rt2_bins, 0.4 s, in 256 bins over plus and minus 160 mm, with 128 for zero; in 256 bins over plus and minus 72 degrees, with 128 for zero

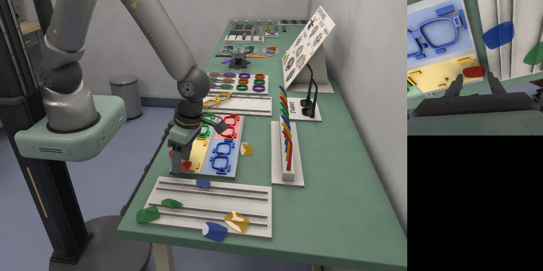R 426 -144 31, -20 -2 -98, -16 -98 6, 58. Camera 622 -803 522, -17 84 -51, 98 18 -3

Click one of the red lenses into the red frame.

0 128 129 128 128 127 128 147
